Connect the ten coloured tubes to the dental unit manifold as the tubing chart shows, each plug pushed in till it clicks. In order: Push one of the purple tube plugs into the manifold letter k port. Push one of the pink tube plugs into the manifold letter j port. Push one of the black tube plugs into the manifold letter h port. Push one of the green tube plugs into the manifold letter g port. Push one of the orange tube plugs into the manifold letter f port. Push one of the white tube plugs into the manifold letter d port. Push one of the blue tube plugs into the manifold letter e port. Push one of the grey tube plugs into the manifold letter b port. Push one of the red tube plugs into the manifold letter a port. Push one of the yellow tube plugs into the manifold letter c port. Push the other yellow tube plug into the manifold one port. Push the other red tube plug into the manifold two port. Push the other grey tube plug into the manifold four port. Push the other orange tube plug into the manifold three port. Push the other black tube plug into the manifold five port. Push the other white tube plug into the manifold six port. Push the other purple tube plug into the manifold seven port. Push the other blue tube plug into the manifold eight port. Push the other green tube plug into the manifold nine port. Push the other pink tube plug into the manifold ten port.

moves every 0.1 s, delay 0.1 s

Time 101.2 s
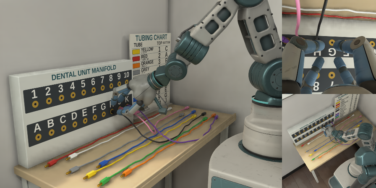C513 R483565488427559535432445452034t500474657i526500658m500527658r473500658e578472459

R502499438501465497500e520496503
R498501438501464496500m500499500r501500500e510500503
R497502438501463496500
R494506439501463496500
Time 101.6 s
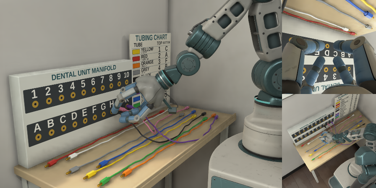C513 R483564461422562499461449423033t500474657i526500658m500526657r474500657e582471461

R492510440500463496500
R491515440500463495500
R490520443500464494500
R490527451499466495500
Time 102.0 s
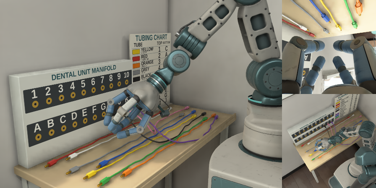C513 R479571432440568458506452413032t500474657i526500658m500526657r475500657e566474464

R492531460499470495500
R495528476499477496500
R497520489500485498500
R500511498500493499500
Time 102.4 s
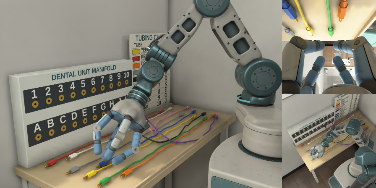C513 R477581420460571441531450419032t500474657i526500658m500526657r475500657e546483467

hold
hold
hold
R498508497500501500500
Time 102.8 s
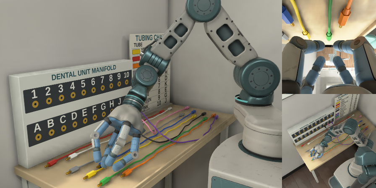C513 R477583420463571440533450420032t500474657i526500658m500526657r475500657e545484467

R496516493
R496518492500501501500
R497514495t500505500i494500500m500495500r505500500
R499509498
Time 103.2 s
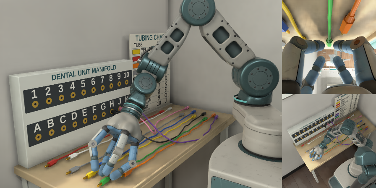C513 R476590418462571440533450420030t500476657i525500658m500525657r475500657e540487466

R499506499500500500500t500505500i494500500m500495500r505500500
R500504499t500504500i496500500m500495500r505500500
R500503500t500506497i489500495m500490496r510500496
Rt500515492i476500486m500477487r523500487e502505501
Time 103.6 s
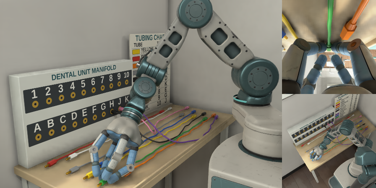C513 R476591417462571440533450420017t500481657i518500658m500517657r483500657e538488466

R500502500t500520489i469500481m500472482r528500482
Rt500517491i473500484m500481488r519500488
Rt500519490i471500481m500480487r520500487
R500498500t500521488i468500478m500477484r523500484
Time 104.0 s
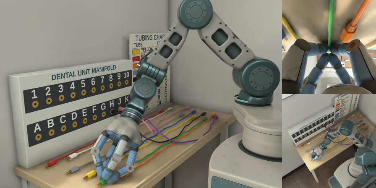C513 R476592417462571440533450420006t500484656i515500656m500509652r491500653e539489466

R500494500500501500500i467500477m500477483r523500483
R500489500500504500500
R501483501500510500500m500477483r523500483
R502472504500519500500
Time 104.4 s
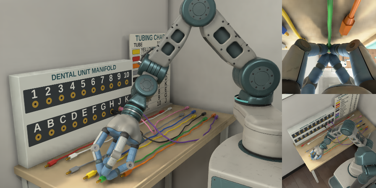C513 R476587418458571443527450418006t500484656i515500656m500509652r491500652e543485464

R503460509500528500500
R505455519500534500500
R506456528500537500500
R506461537500539500500e560484492
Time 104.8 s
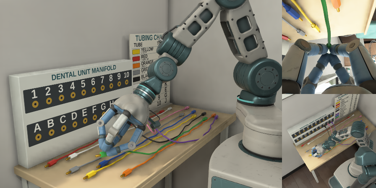C513 R477570426437571467488450414006t500484656i514500656m500509652r491500652e566472459

R506467544501539500500
R506474548501539500500
R504481551501539500500e513497499
R502489554501539500500e496499499
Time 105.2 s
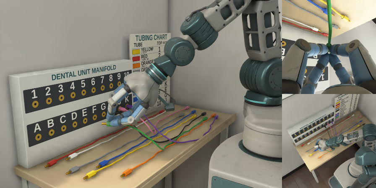C513 R480558449430571510440450438006t500484656i514500656m500509652r491500652e581470457

R501495555501538500500e483500497
R499502556501534500500e476502496
R497507556501527500500
R494514555501517500500
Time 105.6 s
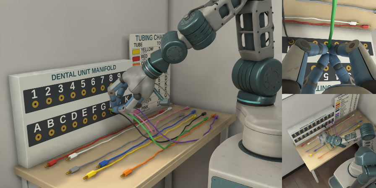C513 R480559470440571537420450466006t500484656i514500656m500509652r491500652e574470457

R492519552501509500500
R489524546
R487525539
R489521527500500500500
